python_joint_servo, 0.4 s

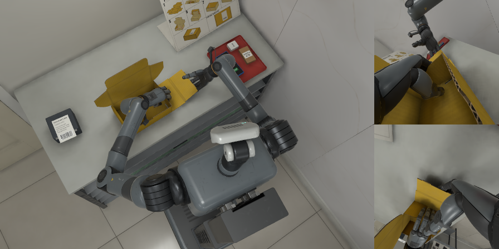R joints 12 19 -7 94 62 -84 111, 558 -123 79, 13 98 -14, 2 -14 -99, 96, tips 17 -13 122, 29 106 123, 6 107 125, -18 107 121. L joints 27 35 -46 91 87 -42 -58, 536 7 28, 13 -33 -94, -15 93 -34, 30, tips 17 -24 124, 26 -71 125, 6 -70 124, -15 -71 121. Torso joints 724. Base. Camera -86 245 1572, 28 -18 -94, -44 -90 4
right.servo_j([0.208, 0.331, -0.127, 1.632, 1.087, -1.468, 1.931])
right.gripper.move(0.096)
right.move_thumb(0.017, -0.013, 0.122)
right.move_index(0.029, 0.106, 0.123)
right.move_middle(0.006, 0.107, 0.125)
right.move_ring(-0.018, 0.107, 0.121)
left.servo_j([0.476, 0.612, -0.795, 1.591, 1.512, -0.734, -1.018])
left.gripper.move(0.030)
left.move_thumb(0.017, -0.024, 0.124)
left.move_index(0.026, -0.071, 0.125)
left.move_middle(0.006, -0.070, 0.124)
left.move_ring(-0.015, -0.071, 0.121)
torso.move(0.724)
base.move(0.000, 0.000, 0.000)

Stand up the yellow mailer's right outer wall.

right.servo_j([0.213, 0.330, -0.129, 1.627, 1.085, -1.468, 1.933])
right.move_index(0.029, 0.100, 0.125)
right.move_middle(0.006, 0.108, 0.125)
right.move_ring(-0.017, 0.106, 0.121)
left.servo_j([0.471, 0.606, -0.793, 1.565, 1.529, -0.738, -1.048])
left.gripper.move(0.052)
left.move_thumb(0.016, -0.001, 0.124)
